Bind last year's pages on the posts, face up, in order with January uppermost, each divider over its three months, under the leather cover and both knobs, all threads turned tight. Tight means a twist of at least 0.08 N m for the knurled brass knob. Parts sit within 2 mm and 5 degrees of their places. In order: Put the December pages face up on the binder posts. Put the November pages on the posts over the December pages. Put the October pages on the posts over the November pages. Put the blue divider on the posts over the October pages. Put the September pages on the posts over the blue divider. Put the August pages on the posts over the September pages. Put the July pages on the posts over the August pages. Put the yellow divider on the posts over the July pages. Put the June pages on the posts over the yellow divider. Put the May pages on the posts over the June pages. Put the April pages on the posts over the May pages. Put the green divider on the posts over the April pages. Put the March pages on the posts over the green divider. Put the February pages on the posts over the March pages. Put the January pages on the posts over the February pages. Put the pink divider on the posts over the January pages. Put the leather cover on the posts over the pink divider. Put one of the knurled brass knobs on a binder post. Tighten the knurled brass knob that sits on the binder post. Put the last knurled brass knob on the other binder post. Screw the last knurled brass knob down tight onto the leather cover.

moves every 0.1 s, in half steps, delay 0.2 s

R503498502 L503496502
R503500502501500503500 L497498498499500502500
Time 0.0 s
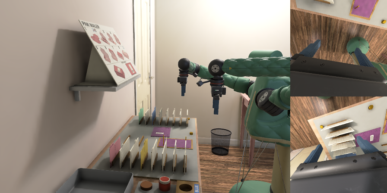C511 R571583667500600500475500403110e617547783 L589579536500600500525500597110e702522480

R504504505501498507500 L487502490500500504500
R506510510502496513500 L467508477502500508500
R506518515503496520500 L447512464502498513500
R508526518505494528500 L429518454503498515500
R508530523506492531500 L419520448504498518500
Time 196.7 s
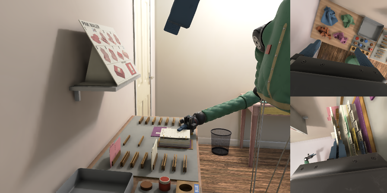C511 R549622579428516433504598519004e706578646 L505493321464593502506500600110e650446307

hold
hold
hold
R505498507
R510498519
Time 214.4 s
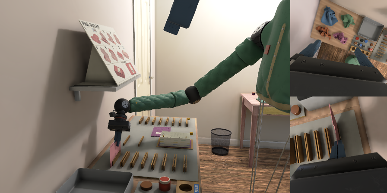C511 R462622531488582444402500520001e580574622 L505493321464593502506500600110e652445308

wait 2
R503488502
R503476502
R508460502498502499500
R515448506495504497500
R532452516490508490500
R555462524485512482500
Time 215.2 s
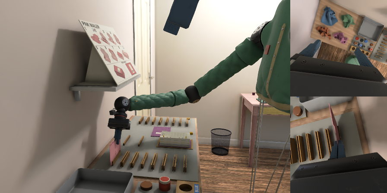C511 R462618531488582444402500521001e580573623 L505493321464593502506500600110e652445308

R568476533479516479500
R575484537474520477500e566528534
R576488540472522476500e574530532
R577490538472520476500
R577488538474520477500
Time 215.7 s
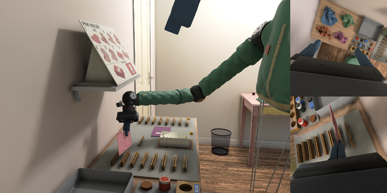C511 R475610537491574434407517531000e592575633 L505493321464593502506500600110e652445308

R575488537474520477500
R579486539472522476500
R578486541472522476500
R578488541474520477500
R576488540474520477500
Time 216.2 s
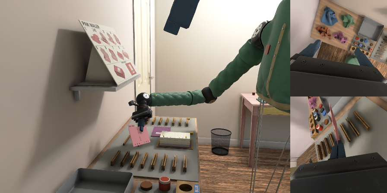C511 R495607546491558419420544541000e615580644 L505493321464593502506500600110e652445307

R576488540474520477500
R573488541474522477500
R569490541473522478500
R563494535475524479500
R557500534478528481500e591502509
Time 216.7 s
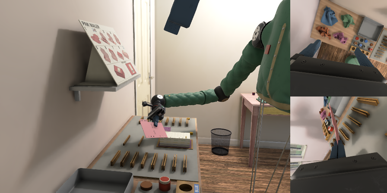C511 R514605557484541410440568542000e640580653 L505493321464593502506500600110e651446307

R549504532481532485500
R545508530481532485500
R544510529481532485500
R544510529484532484500
R543510530484534484500
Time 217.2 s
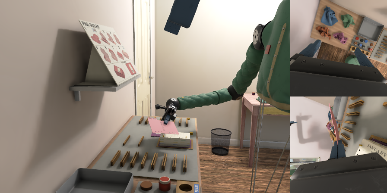C511 R528605565466527410463584539000e665578657 L505493321464593502506500600110e651446307

R544510531483534486500
R544512531483532486500
R544512531481532485500
R544512531483532486500
R541516529484530487500
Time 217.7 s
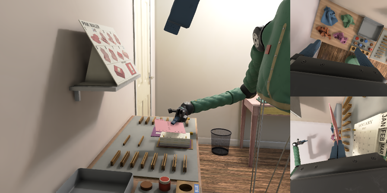C511 R539608572444520420486593533000e688575656 L505493321464593502506500600110e651446307

R534520526486526488500
R523526517490518492500
R513526510495508497500
R504518505498504499500
R503508504
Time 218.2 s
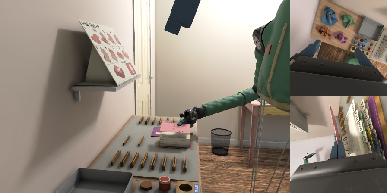C511 R549613578428518433504597522000e706575650 L505493321464593502506500600110e650446307

R502500501
hold
hold
R502502501
R500506500500498500500
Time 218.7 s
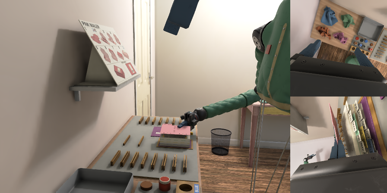C511 R549616579427518434505598521000e707576647 L505493321464593502506500600110e650446307

R500512500
R500514500
R502514501
R502510501
hold
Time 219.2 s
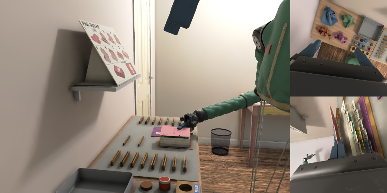C511 R549619579428518433505598521000e707578646 L505493321464593502506500600110e650446307

hold
hold
R503498502500500500513
hold
hold
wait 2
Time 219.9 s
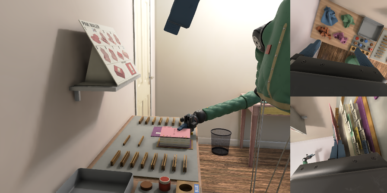C511 R549620579428518433505598521004e707579645 L505493321464593502506500600110e650446307

hold
R503498506
R506498515
R511498529
R518498542
R522498551
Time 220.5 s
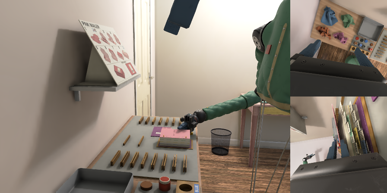C511 R549620580428518433505598521013e707578645 L505493321464593502506500600110e650446307

R523496554
R519492547
R515490536
R509492521
hold
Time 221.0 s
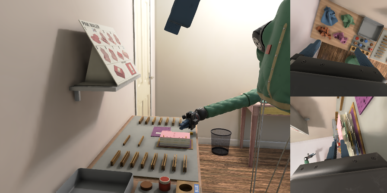C511 R555619592428518433505598521013e714575645 L505493321464593502506500600110e650446307

hold
R502498501
hold
R503498504503498499540
R503498504505494498540
R500496504512490495540e471470544
R496496507517484494540
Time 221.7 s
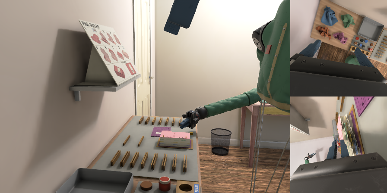C511 R555619594428519433505597522013e715573646 L505493321464593502506500600110e650446307

R496494511524478490540
R496496511525474489525
R497494510525472489500
R499494511526472489500
R499492513529472489500
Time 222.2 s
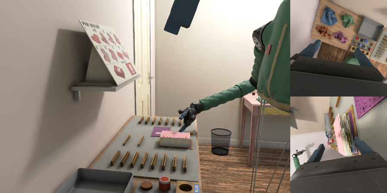C511 R554618596441535427507592539095e702559664 L505493321464593502506500600110e650447307

R499494513527474488500
R498496515527478488500
R497504517530482487500
R494510519533488486500
R492516523536494485500
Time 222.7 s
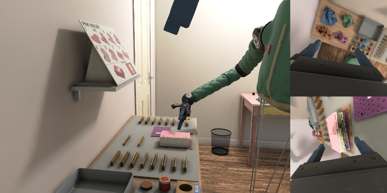C511 R553617598463558427505579561095e682538681 L505493321464593502506500600110e651446307

R491522525537498484500
R491524525537498484500
R489522524536500485500
R491520525537500486500
R491520525538500485500
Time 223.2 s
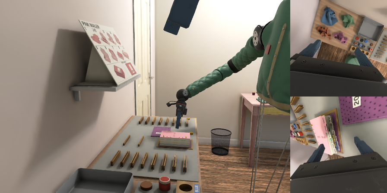C511 R551622604477582447510556582095e670533684 L505493321464593502506500600110e651446307

R491520525537500484500
R491520525537500484500
R491518525536500485500
R491520525535500487500
R493526521530500487500
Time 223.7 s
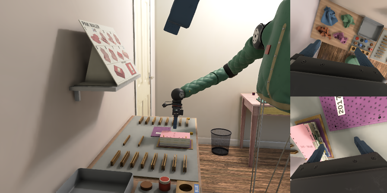C511 R548628610490597477516525596095e661542681 L505493321464593502506500600110e651446307

R496528516521498491500
R500528509512498495500
R502524505505500498500
R503514502
hold
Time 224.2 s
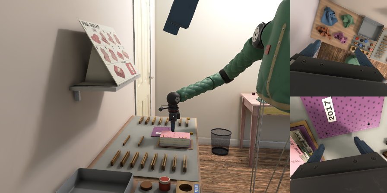C511 R546635615500600499517501599095e653551676 L505493321464593502506500600110e651446307

R502500501
R502500501
hold
hold
R502502501
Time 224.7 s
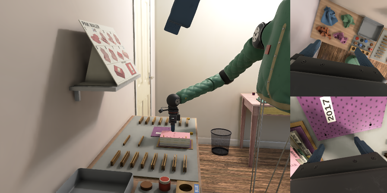C511 R546637615500600500517500599095e652552675 L505493321464593502506500600110e651446307

R502506501
R499508502
R495508504500502500500
R485504503500504500500
R474500502500508500500
R462498499500514500500
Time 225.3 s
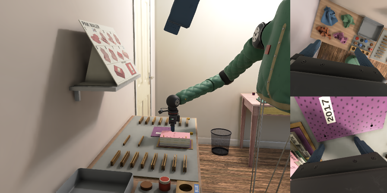C511 R545639615500600500517500598095e652554675 L505493321464593502506500600110e651446307

R454500500500520500500
R447498500502524501500
R446498502502524501500
R449498506499524502500
R450498509499524502500
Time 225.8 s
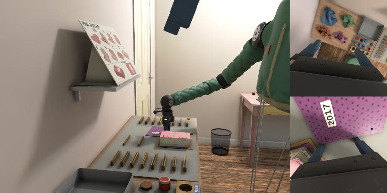C511 R535639615501600500531500595095e646560670 L505493321464593502506500600110e651446307

R459498507500518500500
R472494505502512501500
R490484501
R507472499500502500500
R512468500
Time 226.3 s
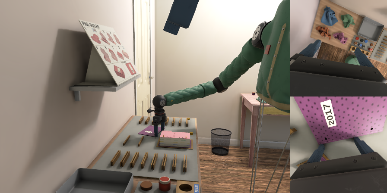C511 R523639616500600500547500588095e638566665 L505493321464593502506500600110e651446307

R510472499
R505484498
hold
hold
hold
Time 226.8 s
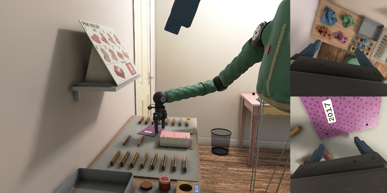C511 R524633615500600500548500588095e639563667 L505493321464593502506500600110e651446307

R496498511500500500461
R485496526
R468496549
R456496567
R446496582
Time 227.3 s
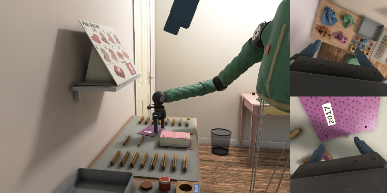C511 R523633618501600500548499588089e638563667 L505493321464593502506500600110e651446307

R441494591
R438494591499500502500
R442496589
R451504576
R461510563
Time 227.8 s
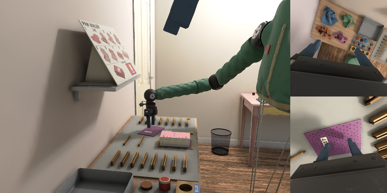C511 R509632638501600500548500588056e631560667 L505493321464593502506500600110e651446307

R478518536e472514480
R492522518
R499518506
R501508503
hold
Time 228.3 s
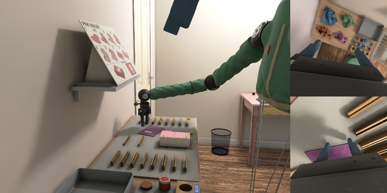C511 R500636651500600499548500588056e624561664 L505493321464593502506500600110e651446307

hold
hold
R501504503
R501508503
R504508500
R508506498
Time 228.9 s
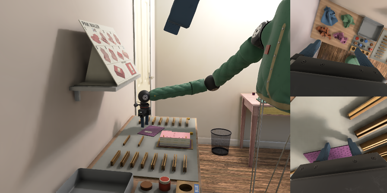C511 R500638652500600500548500588056e624562664 L505493321464593502506500600110e651446307

R518502496502504501500
R531500497502510501500
R545498497500520500500
R552498497498530499500
R555498496500534500500
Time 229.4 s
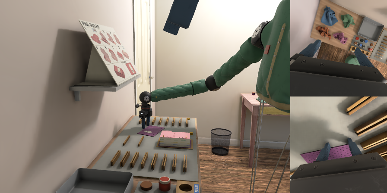C511 R503639651500600501551499586056e627562664 L505493321464593502506500600110e651446307

R557498495500534500500
R556500490500534500500
R552500488500532500500
R554500482500534500500
R552498481497532501500
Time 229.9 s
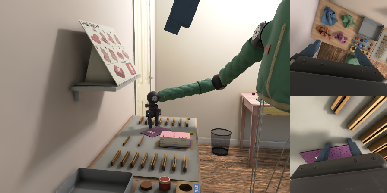C511 R516639649500600501573500568056e639561668 L505493321464593502506500600110e651446307

R544498483497528501500e530508499
R531496490500520500500
R516486495
R502472505500504500500
R497470510
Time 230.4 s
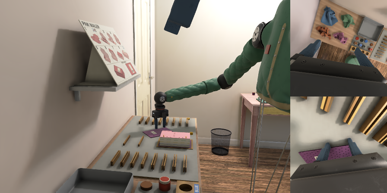C511 R528639644500600500588500547056e649561670 L505493321464593502506500600110e651446307

R498474508
R501482507
hold
hold
R502498501
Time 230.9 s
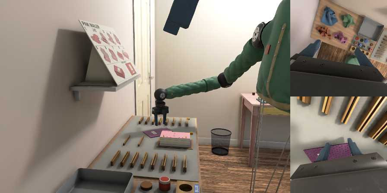C511 R527633645500600500589500545056e650558672 L505493321464593502506500600110e651446307

R500498500500498500518
R499498497500494500500
R495498493500490500500
R488498484500480500500
R482498479500472500500
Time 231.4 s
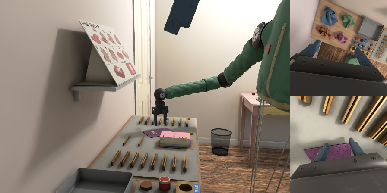C511 R527633645500600501588500547074e649558672 L505493321464593502506500600110e651446307

R479498472500464500500
R477498471500462500500
R478496470498462499500
R478496470498462499500
R478496470499460502500
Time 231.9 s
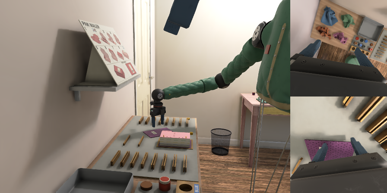C511 R522633639500600501574499568074e643559670 L505493321464593502506500600110e651446307

R478498470499460502500
R477496471500462500500
R476498469500462500500
R475496470500462500500
R476496469500462500500
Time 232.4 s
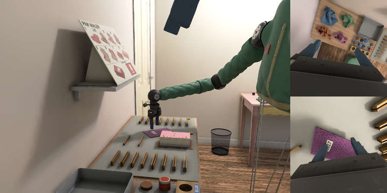C511 R515633631500600500545500589074e635561668 L505493321464593502506500600110e651446307

R476496469499462502500
R478498470499462502500
R479498472500462500500
R477496471500462500500
R476496469498462499500
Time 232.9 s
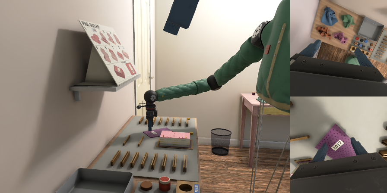C511 R509632623500600500512500599074e627561665 L505493321464593502506500600110e651446307

R476496469500462500500
R477496471500462500500
R479498472499462502500
R482506474499466502500
R486512481500474500500
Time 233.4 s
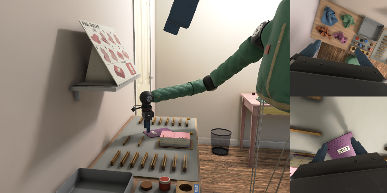C511 R502632615500600501478499597074e619562661 L505493321464593502506500600110e651446307

R491518488500484500500
R496522495
R500518500
R502508501500500500500
hold
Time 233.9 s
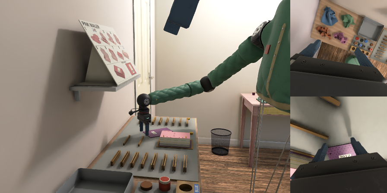C511 R498636610500600500458500591074e614563658 L505493321464593502506500600110e652445307

hold
hold
R503502504
R502506505
R503510506500502500500
R506508506e500512491
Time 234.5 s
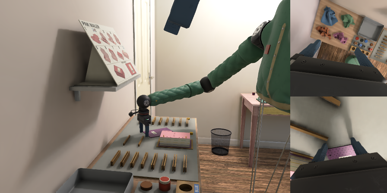C511 R498637610500600500458500591074e614564658 L505493321464593502506500600110e652445307

R516504509
R524500514
R534498521499502502500
R544498524497504501500
R545498530498510499500
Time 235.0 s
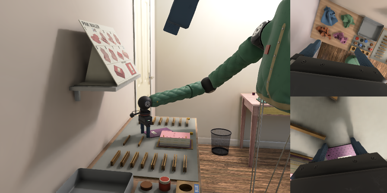C511 R500639612500600501459500591074e617564659 L505493321464593502506500600110e652446307

R545498534500516500500
R543498533500518500500
R543500533500518500500
R544498531500518500500
R545498530500520500500
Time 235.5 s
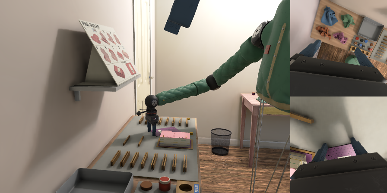C511 R511639619500600500469500595074e627561666 L505493321464593502506500600110e651446307

R539500524501516498500
R525500516500510500500
R513498510
R504498505500502500500
hold
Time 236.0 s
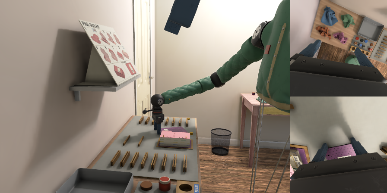C511 R521639625500600500483500598074e636557670 L505493321464593502506500600110e651446307

hold
R510498506500504500500
R521498512500508500500
R536498518500512500500
R546498521500514500500
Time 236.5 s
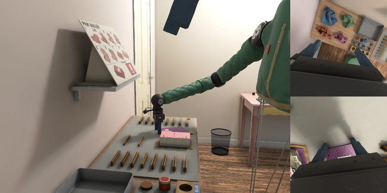C511 R522639626500600500485500599074e637556671 L505493321464593502506500600110e651446307

R553498520500512500500
R552500513498508499500
R552500508
R556500506
R554498505500500500500
